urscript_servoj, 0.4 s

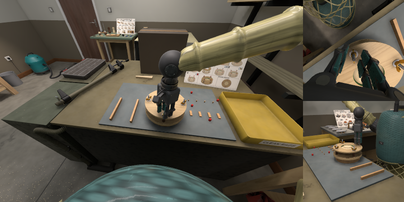R joints 138 31 65 133 -57 -67 137, 458 -11 145, 0 1 -100, 78 63 1, 36. Torso joints 464. Camera 132 10 517, 72 10 -69, 13 -99 0
servoj([2.4045, 0.5372, 1.1333, 2.3153, -0.9895, -1.1628, 2.3857])
rq_move(173)
set_torso([0.464])

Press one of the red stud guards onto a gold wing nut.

servoj([2.4295, 0.5500, 1.1528, 2.3025, -0.9593, -1.1915, 2.3371])
rq_move(174)
